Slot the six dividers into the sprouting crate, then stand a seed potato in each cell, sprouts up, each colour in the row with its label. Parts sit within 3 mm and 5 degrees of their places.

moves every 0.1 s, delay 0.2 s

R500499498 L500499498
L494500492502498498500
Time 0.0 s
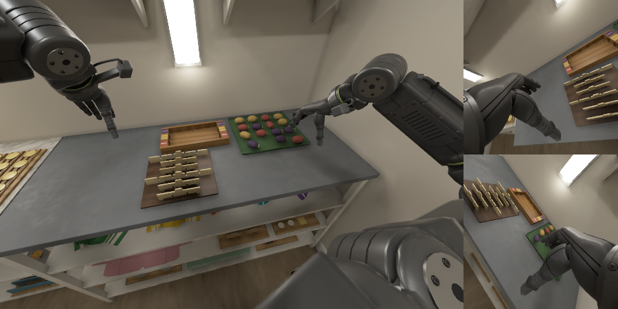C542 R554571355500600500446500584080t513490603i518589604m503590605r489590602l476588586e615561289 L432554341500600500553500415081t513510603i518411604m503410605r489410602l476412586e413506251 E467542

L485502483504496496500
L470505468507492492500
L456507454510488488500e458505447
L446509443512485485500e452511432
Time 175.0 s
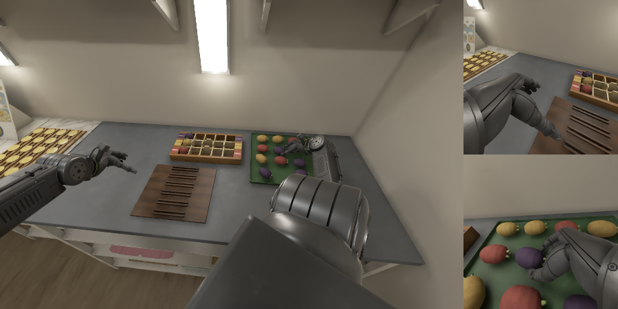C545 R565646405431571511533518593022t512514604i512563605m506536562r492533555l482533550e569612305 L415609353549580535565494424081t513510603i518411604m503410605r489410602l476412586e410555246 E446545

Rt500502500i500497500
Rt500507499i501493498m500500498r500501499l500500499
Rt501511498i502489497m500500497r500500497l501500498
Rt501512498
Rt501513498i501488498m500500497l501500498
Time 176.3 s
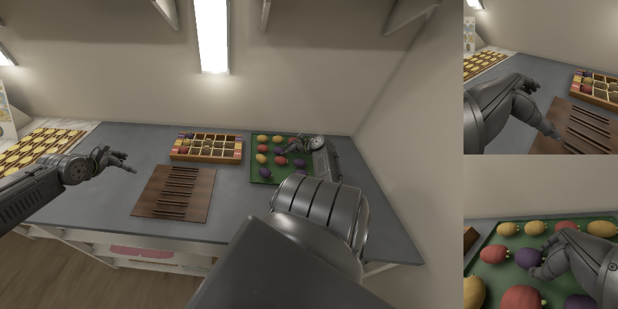C545 R564644404431571511533518593018t512517604i512560605m506536554r492533549l482533545e570612305 L415610353549580535565493424081t513510603i518411604m503410605r489410602l476412586e410555246 E446545

R466455505515483489500t502517496i503483495m500501499r499501499l500501499
R450465508521475484500t502519495i503482495
R439476511526470481500t502520495i503481495
R436482512528467479500r500501499
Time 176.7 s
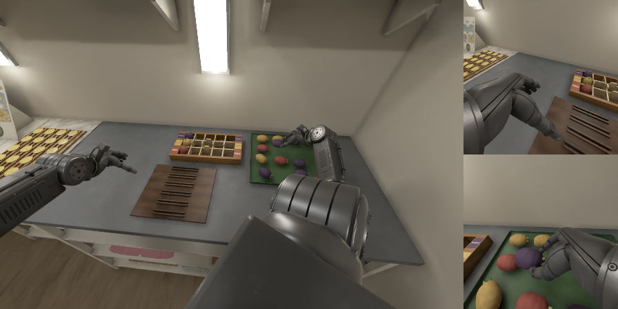C545 R558631406436576511522505597019t512517604i512559605m506537553r492535548l482535543e571610306 L415609353549580536565494424081t513510603i518411604m503410605r489410602l476412586e410555246 E446545

R435484511529466479500
R435485511529466479500
R434486510529466479500
R434488510529467479500
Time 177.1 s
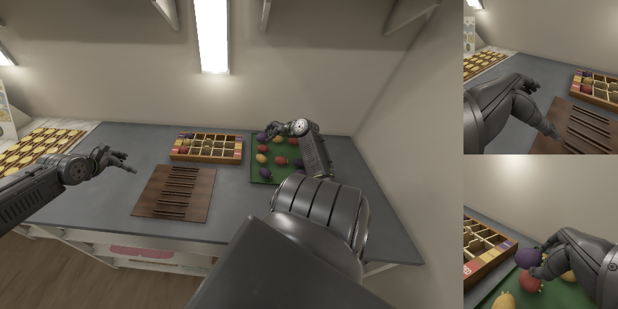C545 R534625411453587516476470592019t512517604i512559605m506538553r492535547l482535543e568610311 L415610353549580535565493424081t513510603i518411604m503410605r489410602l476412586e410555246 E446545

R434489510529467480500
R435490510529467480500
R436491510529466479500
R436493510529466479500
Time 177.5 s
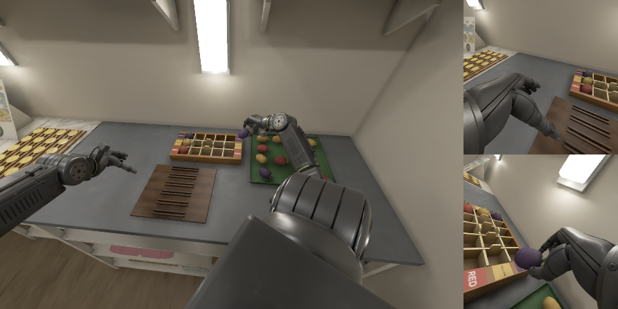C545 R512621416467589530436455562019t512517604i512559605m506538553r492535547l482535543e563607320 L415610353549580535565494424081t513510603i518411604m503410605r489410602l476412586e411555246 E446545

R436494510529466479500
R436495510529467479500
R437495510529467479500
R437496511529467479500
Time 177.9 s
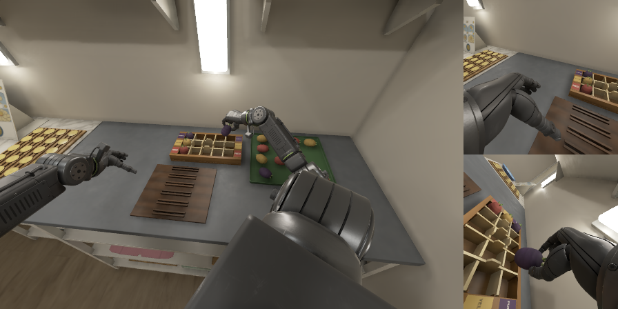C545 R493620420473585545411460522019t512517604i512559605m506538553r492535547l482535543e554601331 L415609352549580535565494424081t513510603i518411604m503410605r489410602l476412586e411554246 E446545

R439500510529467479500
R442504510527469481500
R456514506521476485500
R472522503513485491500
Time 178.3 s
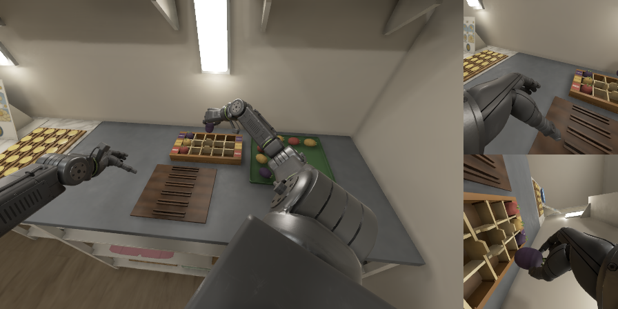C545 R470620425472572563405488472019t513517604i512559605m506538553r492535547l482535543e538595341 L415610352549580536565494424081t513510603i518411604m503410605r489410602l476412586e411554245 E446545

R487519500507493495500
R496511498
R500502498
R501500498500500500500
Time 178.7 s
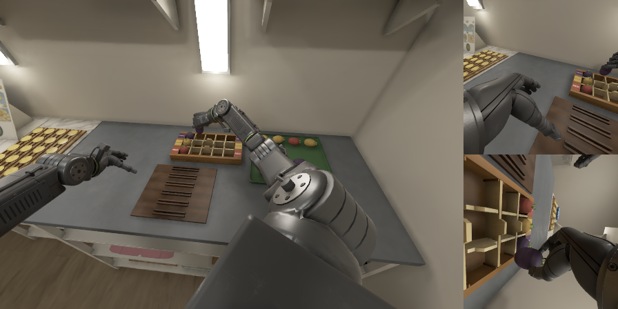C545 R462626427469567568409500458019t513517604i512559605m506538553r492535547l482535543e529594342 L415610352549580535565493424081t513510603i518411604m503410605r489410602l476412586e411554245 E446545

R500499498
hold
hold
hold
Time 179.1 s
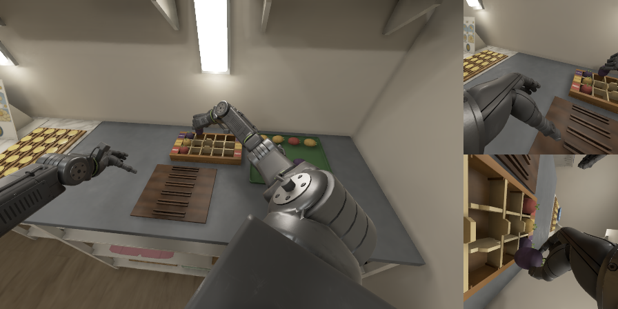C545 R462627427469567568409500458019t513517604i512559605m506538553r492535547l482535543e529594342 L415609352549580535565494424081t513510603i518411604m503410605r489410602l476412586e411554245 E446545

hold
hold
hold
R501497497
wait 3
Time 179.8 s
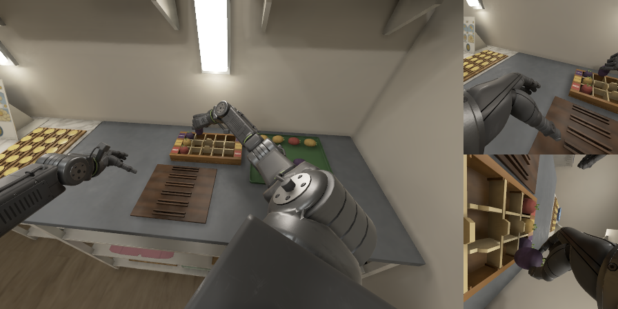C545 R462626427469567568409500458019t513517604i512559605m506538553r492535547l482535543e529594342 L415609352549580535565493424081t513510603i518411604m503410605r489410602l476412586e411554245 E446545

hold
R500508498499500501500
R500517497498500503500
R500525497
R500527497
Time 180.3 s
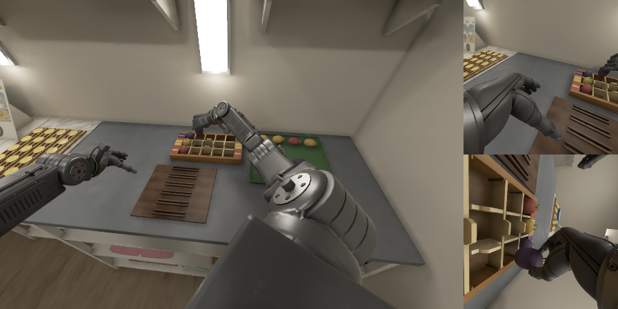C545 R462630426468567566409498458019t513517604i512559605m506538553r492535547l482535543e528594342 L415609352549580535565493424081t513510603i518411604m503410605r489410602l476412586e411554245 E446545

R500522497
R500516497
hold
R501503498
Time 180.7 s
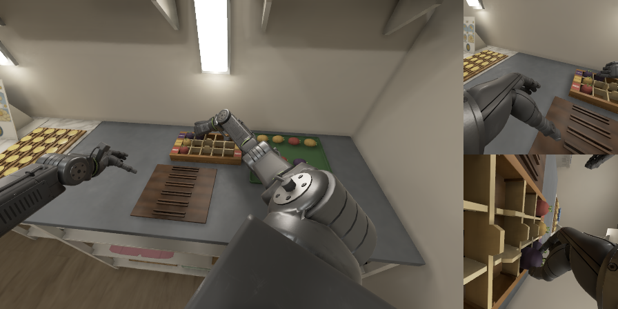C545 R462638426467567566409497458019t513517604i512559605m506538553r492535547l482535543e525596341 L415610352549580535565493424081t513510603i518411604m503410605r489410602l476412586e411554245 E446545

hold
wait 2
Rt500515497i502486496
Rt500505499i501495499
Rt500499500i500501500
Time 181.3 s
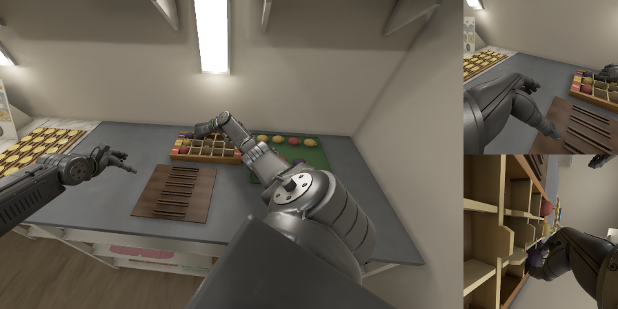C545 R462638426467567566409497458019t513517604i512559605m506538553r492535547l482535543e524595341 L415609352549580535565494424081t513510603i518411604m503410605r489410602l476412586e411554246 E446545

Ri500501500
Rt500498500i500501500
Rt500498500i500502500
Rt500495500i500506500m500500502r500500501l500500501
Rt500491500i500510500m500499505r500498503l501498502
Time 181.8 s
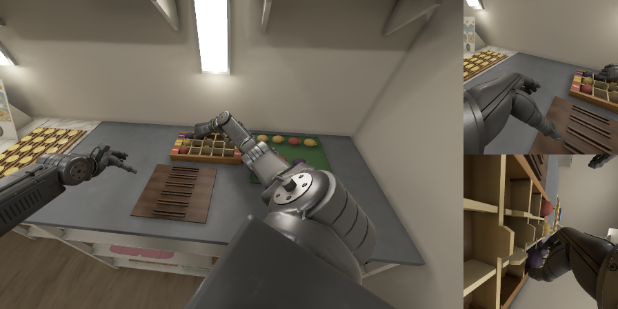C545 R462638426468567566409497458023t512514604i512562606m506538553r492535547l482535543e524595341 L415609352549580535565493424081t513510603i518411604m503410605r489410602l476412586e411554245 E446545

Rt500494500m500498506r500499505l500498504
Rm500499506r500499503l500499503
Rm500500505r500500502
Rr500500502l500500501
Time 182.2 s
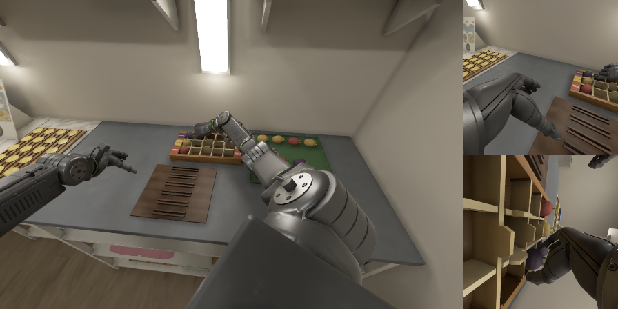C545 R462638426468567566409497458034t512507605i512572606m506536559r492534551l482533546e524595341 L415609352549580535565493424081t513510603i518411604m503410605r489410602l476412586e411554245 E446545

R501496498l500500501
R501484498r500500502l500500501
R505471497499502501500r500500502l501500501
R523463496494509507500l501500501
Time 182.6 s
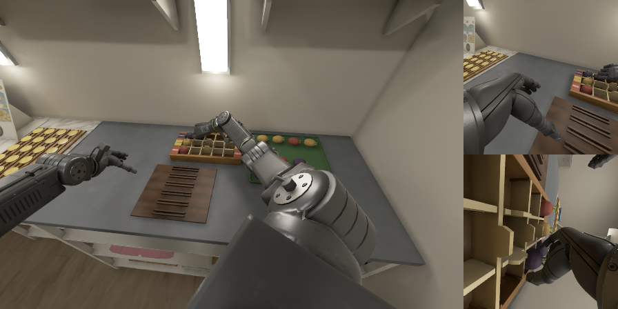C545 R462636426468568566409497459034t512507604i512572606m506536562r492534554l482533548e525595341 L415610352549580535565493424081t513510603i518411604m503410605r489410602l476412586e411554245 E446545

R545463494489518513500r500500502l500500501
R566471493485526520500r500500501l500500502
R579480492482531524500
R586487492481533526500
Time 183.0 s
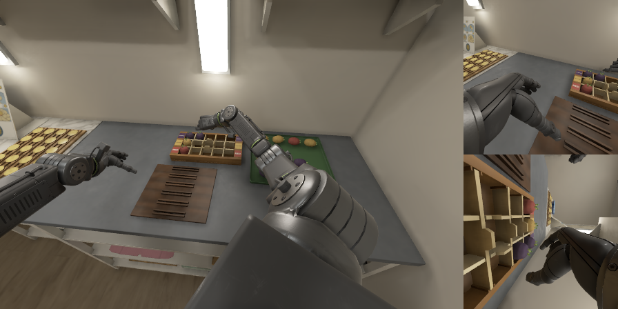C545 R474626425471571565405483476034t512507604i512572606m506536562r492534555l482533549e541599337 L415609352549579535565493424081t513510603i518411604m503410605r489410602l476412586e411554245 E446545

R588491492480535526500
R588492492480535526500
R589493492479536526500e536514459
R590495492480536527500
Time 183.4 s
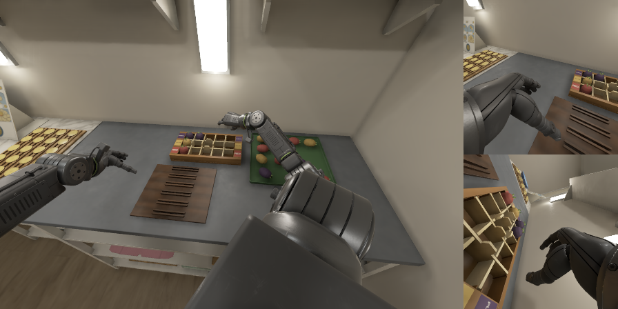C545 R506622422473577558417451526034t512507604i512572606m506536562r492534555l482533550e560605324 L415609352549580535565493424081t513510603i518411604m503410605r489410602l476412586e410554245 E446545

R591497493480536527500
R591499492480536526500
R591500492479536526500
R591501492479537526500
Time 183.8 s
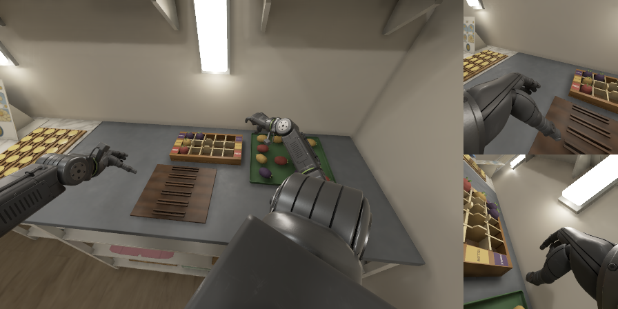C545 R536622420470581550453442566034t512507604i512572606m506536562r492534555l482533550e569609311 L415609353549580535565493424081t513510603i518411604m503410605r489410602l476412586e410555246 E446545

R591503492479537526500
R591505492479537526500
R591506492479536526500
R591507491479536526500
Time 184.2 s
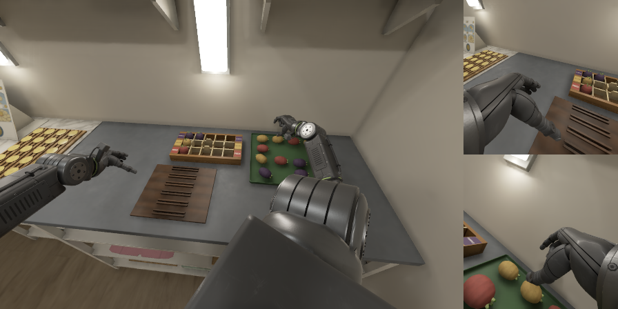C545 R562622417465583544497452587034t512507604i512572606m506536562r492534555l482533550e574609305 L415609353549580536565494424081t513510603i518411604m503410605r489410602l476412586e410555246 E446545

R590508491479536525500
R588511491480536525500
R582516492481534523500
R559524495485526517500
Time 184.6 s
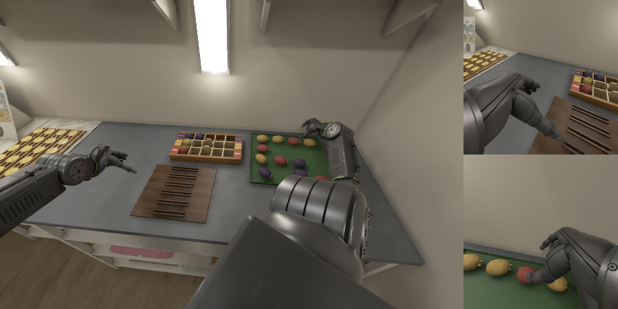C545 R592625415457581540544480588034t512507604i512572606m506536562r492534555l482533550e577605306 L415609353549580536565494424081t513510603i518411604m503410605r489410602l476412586e410555246 E446545

R534530497490516510500
R515524499495508504500
hold
R502504498
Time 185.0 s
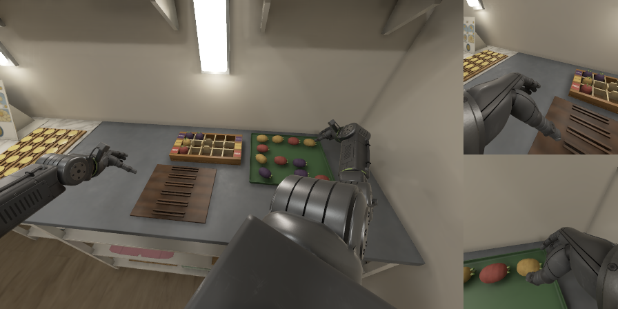C545 R607633414453579540564500577034t512507604i512572606m506536562r492534555l482533550e578600312 L415610353549580536565494424081t513510603i518411604m503410605r489410602l476412586e410555246 E446545

R500501498500501500500
R500500498
hold
hold
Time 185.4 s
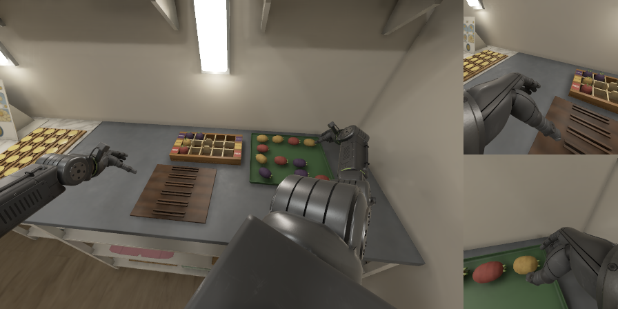C545 R607635414453579540565500576034t512507604i512572606m506536562r492534555l482533550e578600312 L415609353549580536565494424081t513510603i518411604m503410605r489410602l476412586e410555246 E446545

hold
hold
hold
R500499499
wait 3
R498490496500499500500
R496482491500496502500
R488479477499488505500
R480482462498480509500
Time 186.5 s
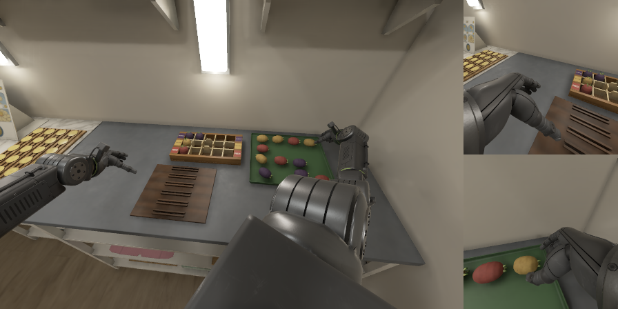C545 R607633414453579540565500576034t512507604i512572606m506536562r492534555l482533550e579600311 L415610352549580535565493424081t513510603i518411604m503410605r489410602l476412586e410555246 E446545

R473487450498472511500
R470493444498469513500e514501471
R469502446498469513500e518495471
R471511451498472512500e519490474
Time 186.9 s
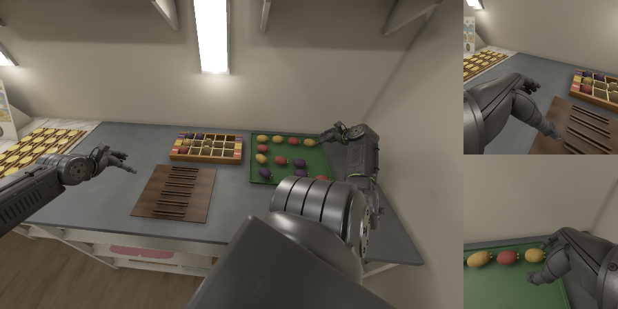C545 R600628401438574526546507589034t512507604i512572606m506536562r492534555l482533550e582602302 L415609353549580535565494424081t513510603i518411604m503410605r489410602l476412586e410555246 E446545

R477519465498480509500e513492483
R485522479499488506500e507494492
R492517491e503497499
R496509496
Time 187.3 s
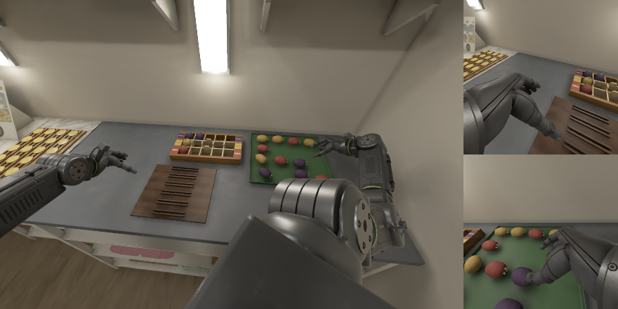C545 R589633386425566504516513598034t512507604i512572606m506536562r492534555l482533550e586600295 L415610353549580536565494424081t513510603i518411604m503410605r489410602l476412586e410555246 E446545

hold
hold
hold
hold
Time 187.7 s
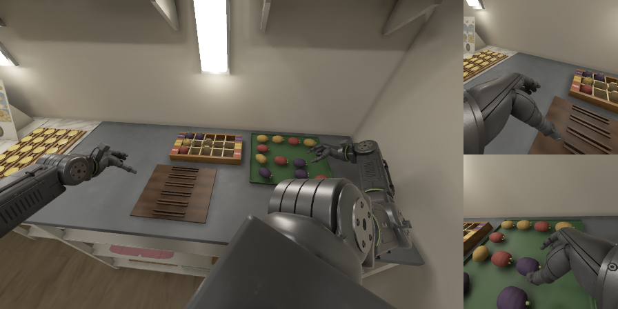C545 R588636385424565502514514598034t512507604i512572606m506536562r492534555l482533550e587600294 L415610353549580536565494424081t513510603i518411604m503410605r489410602l476412586e410555246 E446545

hold
R497506499
R494513499500499500500
R491520498
R490522499
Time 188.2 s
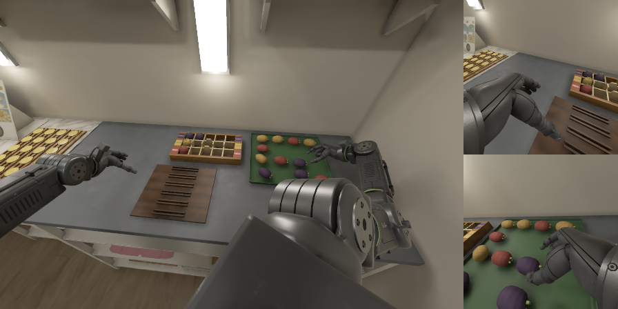C545 R587638385424565502514514598034t512507604i512572606m506536562r492534555l482533550e586601294 L415610353549580536565494424081t513510603i518411604m503410605r489410602l476412586e410555246 E446545

R491521498
R493517498
R496511498
hold
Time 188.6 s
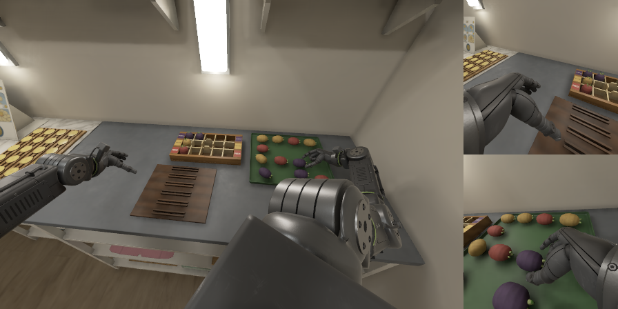C545 R584645385424565501513514598034t512507604i512572606m506536562r492534555l482533550e583604295 L415610353549580535565494424081t513510603i518411604m503410605r489410602l476412586e410555246 E446545

hold
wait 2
Rt501505500i501496500
hold
Ri500496500
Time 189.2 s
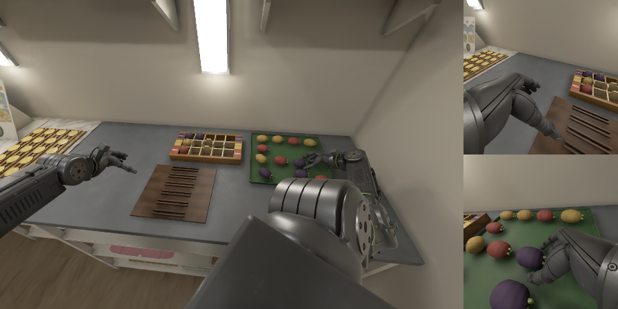C545 R584646385424565501514514598033t512508604i512571606m506536562r492534555l482533550e583604295 L415610353549580536565494424081t513510603i518411604m503410605r489410602l476412586e410555246 E446545

Rt500504500i500495500
Rt500504500i500495500
Rt500504500i500495500
Rt500504500i500494500
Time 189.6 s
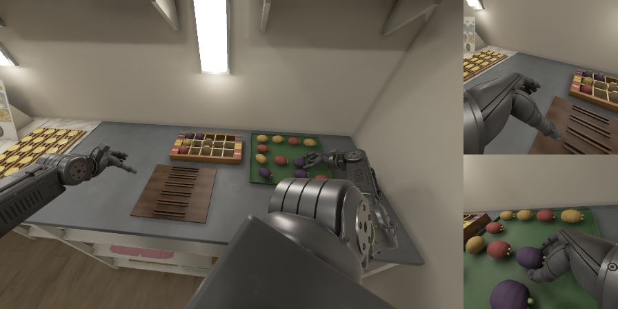C545 R584646385424565501514514598026t513513604i513566606m506536562r492534555l482533550e583604295 L415610353549580536565494424081t513510603i518411604m503410605r489410602l476412586e410555246 E446545

Rt500504500i500494500
Rt499500500i500498500
Rt500507499i501493498r500500499l500500499
Rt501513497i502487496m500500498r500500497l500500498
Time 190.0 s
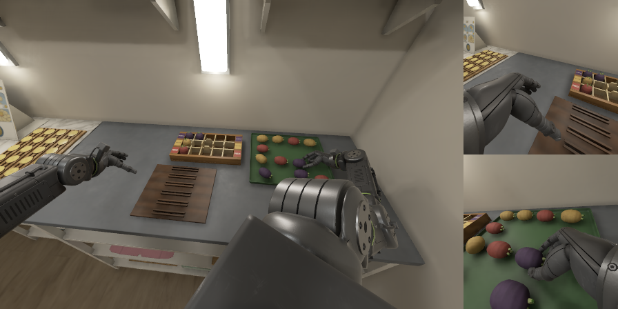C545 R584646385424565501514514598021t513515605i512562606m506536562r492534555l482533550e583604295 L415610353549580535565494424081t513510603i518411604m503410605r489410602l476412586e410555246 E446545

Rt502518496i502483495m500500497l501500498
Rt502518496l501500498
Rt502519496i502483496m500500497r500500498l501501498
Rt502519495r500500498
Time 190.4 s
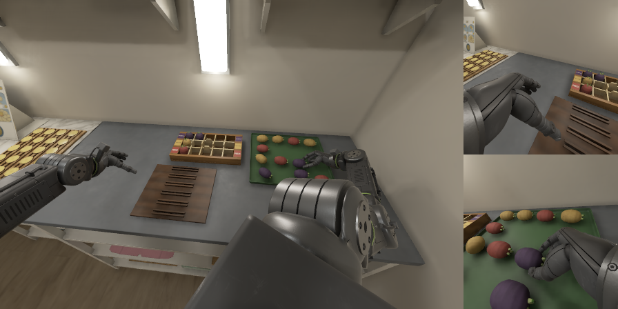C545 R584646385424565501514514598018t513517604i513559605m506536559r492534553l482533548e583604295 L415610353549580536565494424081t513510603i518411604m503410605r489410602l476412586e410555246 E446545

Ri503482495m500500497r500500498l500500498
R500494499t502519495r500500498l500500498
R500486499i502481494m500500497r500500498
R497472500501499499500r500500498l500500498
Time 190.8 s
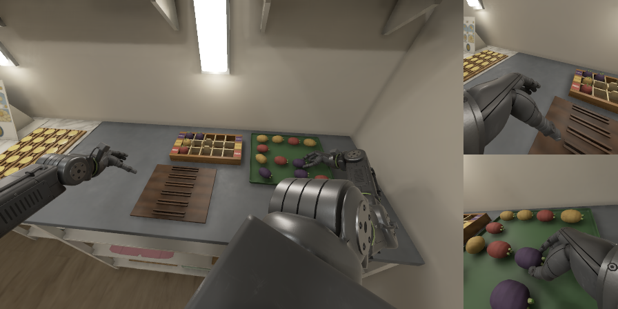C545 R584646385424565501514514598018t513518604i513560605m506536557r492534551l482534546e583604295 L415610353549580536565494424081t513510603i518411604m503410605r489410602l476412586e410555246 E446545

R492458501503497498500
R478453506509490495500m500501498r500501499l500501499
R458460513518481490500
R441470520524474485500
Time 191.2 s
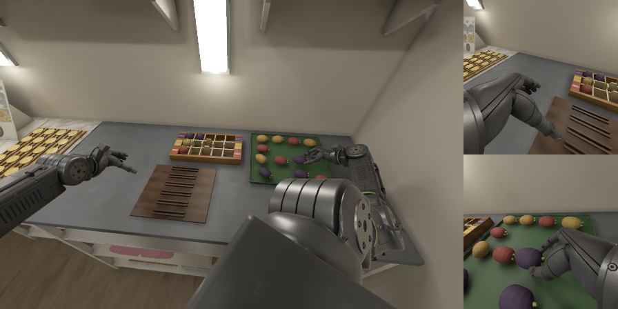C545 R582637386426567501512512599018t513518604i512559605m506536554r492534548l482534544e585602293 L415610353549580535565494424081t513510603i518411604m503410605r489410602l476412586e410555246 E446545

R432478523528471483500t501519495r499501499l500501499
R429481524530470482500
R429483523530469482500e485503528
R429484522530468482500e485500532
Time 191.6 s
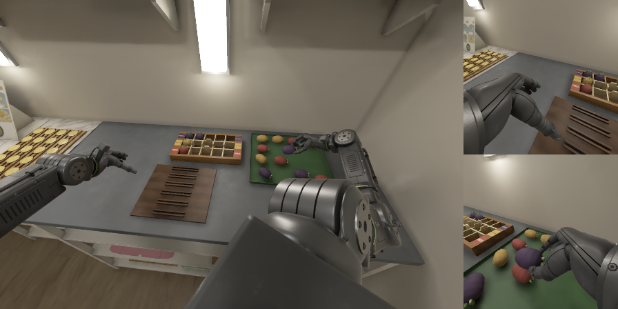C545 R561627394440580501478482596018t513518604i512559605m506537553r491535547l482535543e582604298 L415610353549580535565493424081t513510603i518411604m503410605r489410602l476412586e410555246 E446545

R429485522530468482500e484497535
R429487522530469482500
R429488523530469482500
R429489522531469482500
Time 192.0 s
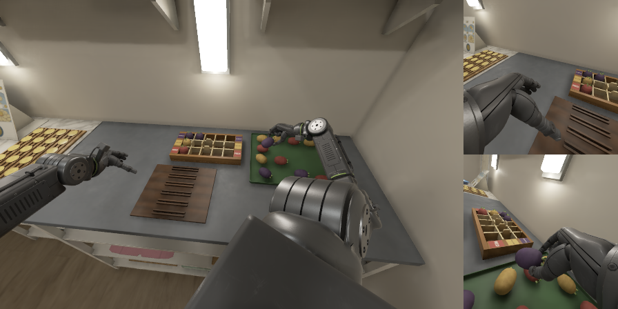C545 R537622402457590512440462570018t513518604i512559605m506537553r491535547l482535543e577603309 L415609353549580535565494424081t513510603i518411604m503410605r489410602l476412586e410555246 E446545

R429491522531469482500
R430492522531469482500
R430494522530469481500
R431495522530469481500
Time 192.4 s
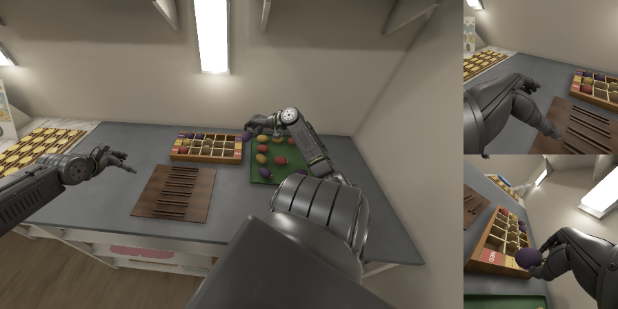C545 R516620410468591528415460534018t513518604i512559605m506537553r491535547l482535543e568600323 L415609352549580535565494424081t513510603i518411604m503410605r489410602l476412586e410554246 E446545

R432496522531469481500
R433498521530469482500
R435503521529470483500
R446510517524475486500
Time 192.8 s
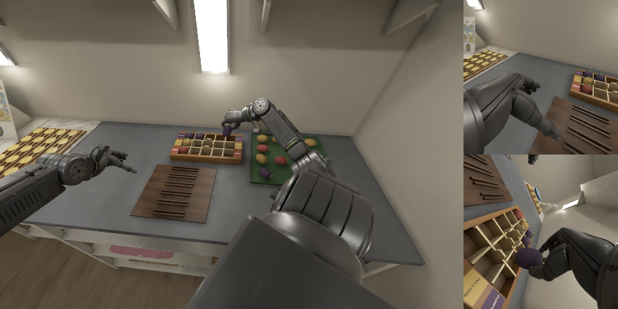C545 R490619420474583550403480483018t513518604i512559605m506537553r491535547l482535543e554594337 L415609352549580535565494424081t513510603i518411604m503410605r489410602l476412586e411554245 E446545

R464519511517483490500
R481521504510491495500
hold
R499506498502499499500
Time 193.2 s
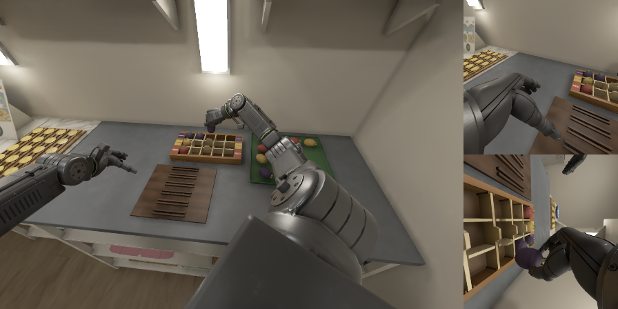C545 R476624425472574561409499459018t513518604i512559605m506537553r491535547l482535543e539592342 L415609352549580535565493424081t513510603i518411604m503410605r489410602l476412586e411554245 E446545

hold
hold
hold
hold
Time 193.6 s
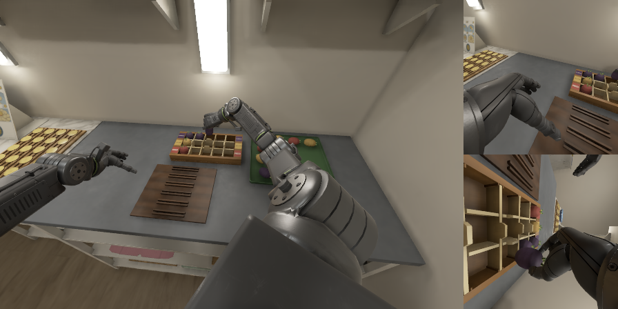C545 R475626425472573562409500458018t513518604i512559605m506537553r491535547l482535543e538593342 L415609352549580535565494424081t513510603i518411604m503410605r489410602l476412586e411554245 E446545

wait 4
R501498498
hold
hold
R501507498500500501500
R500517498
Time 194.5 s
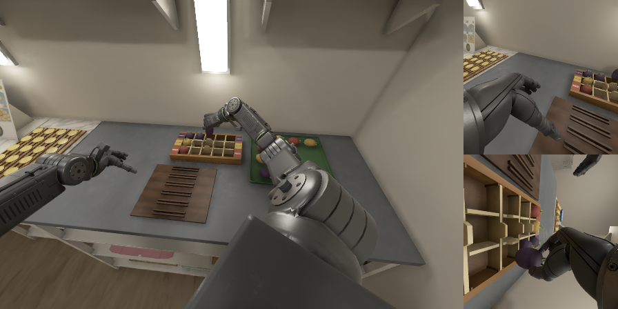C545 R475626425472573562409500458018t513518604i512559605m506537553r491535547l482535543e538593342 L415609352549580535565493424081t513510603i518411604m503410605r489410602l476412586e411554245 E446545

R500525498
R500528498500500501500
R500523498t500519495r500501500
R500517497
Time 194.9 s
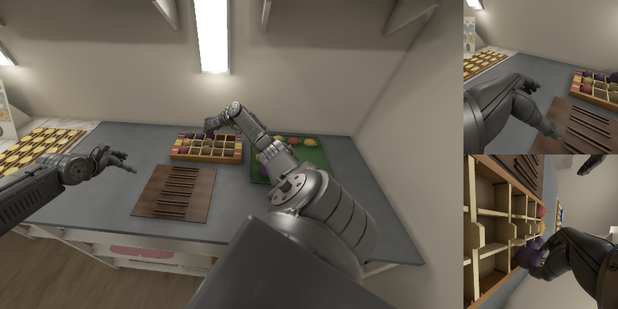C545 R475635425471573562409499458018t513518604i512559605m506537553r491535547l482535543e536594341 L415609352549580535565493424081t513510603i518411604m503410605r489410602l476412586e411554245 E446545

hold
R501503498
R501500498
hold
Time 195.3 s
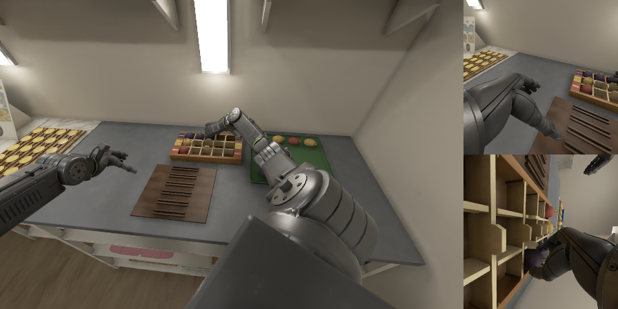C545 R475638425471573562409499458018t512518604i512559605m506537553r491536547l482535543e534595341 L415609352549580535565493424081t513510603i518411604m503410605r489410602l476412586e411554245 E446545

hold
Rt501515497i503486497
Rt500505499i501495499
Rt500499500i500501500
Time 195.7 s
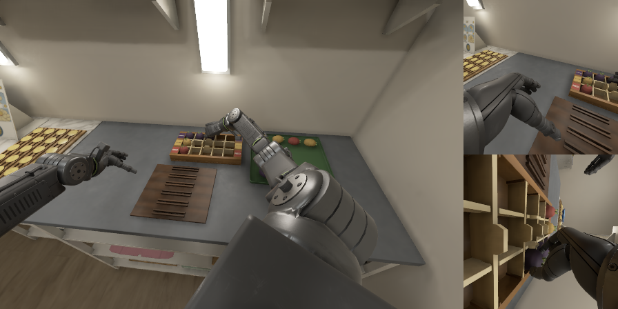C545 R475638425471573562409499458018t512517604i513560605m506537553r491536547l482535543e534595341 L415609352549580535565493424081t513510603i518411604m503410605r489410602l476412586e411554245 E446545

Rt500499500i499501500
Rt500498500i499501500
Ri500502500
Rt501495500i500505500m500500502r500499501l500499501
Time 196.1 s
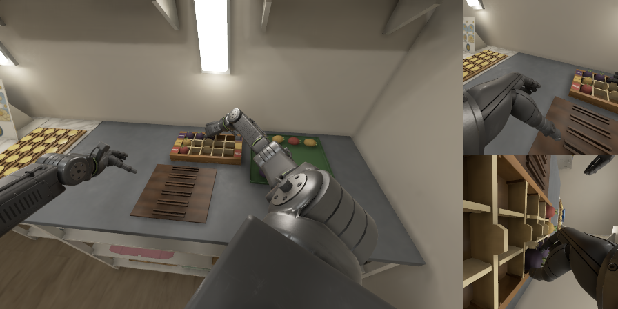C545 R475638425471573562409499458022t511515604i512562605m506537553r491536547l482535543e534595341 L415609352549580535565493424081t513510603i518411604m503410605r489410602l476412586e411554245 E446545

Rt501492500i501509500m500499505r500500503l500500502
Rm500500505r500500504l500499503
Rm500500505r500499502l501498505
Rm499500505r500498504
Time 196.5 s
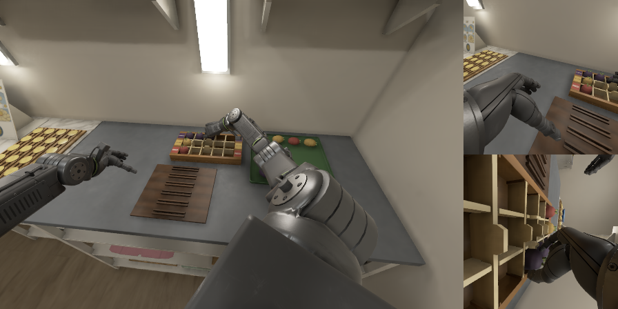C545 R475638425471573562409499458032t512509604i512570605m506537557r491536550l481535545e534595341 L415609352549580535565493424081t513510603i518411604m503410605r489410602l476412586e411554245 E446545

Rl500500502
R500496498r500499504l500500501
R501485498m500500501r500500502l500500501
R504473498499502500500
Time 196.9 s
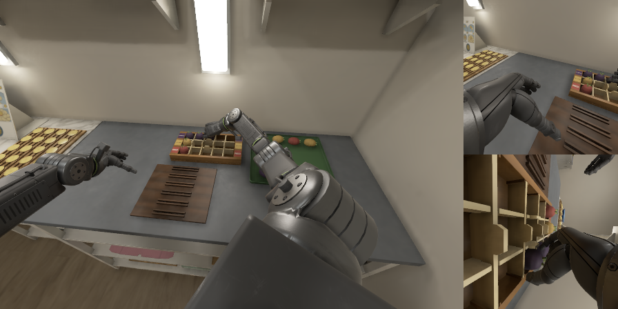C545 R475638425471573562409499458034t512507604i513571605m505537562r491534554l482533548e534595341 L415609352549580535565493424081t513510603i518411604m503410605r489410602l476412586e411554245 E446545

R520464499496512501500
R538462500492523503500l501500501
R555470500488534505500
R565479500485540507500
